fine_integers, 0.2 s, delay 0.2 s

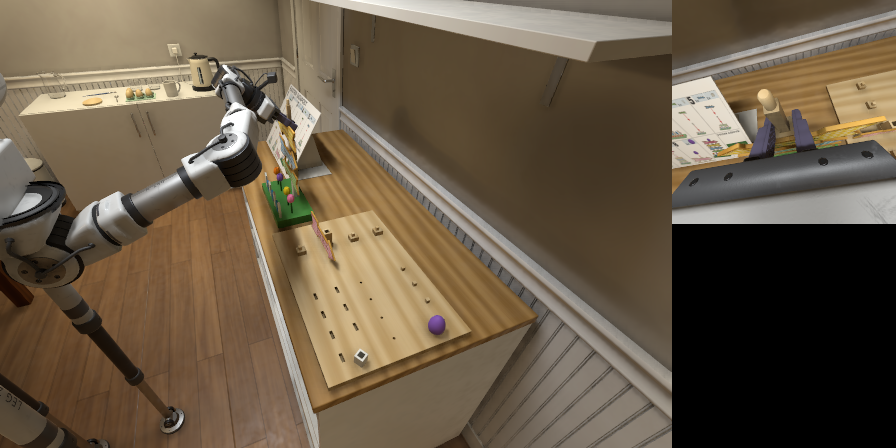R 794 392 1117, 77 0 -64, 0 -100 0, 23. Base. Camera 561 -578 1498, 29 73 -62, 93 -37 1
79401,39245,111717,28475,80,13251,2316,0,0,0

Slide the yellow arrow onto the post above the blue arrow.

79403,39247,110436,28480,92,13238,0,-4,3,-1
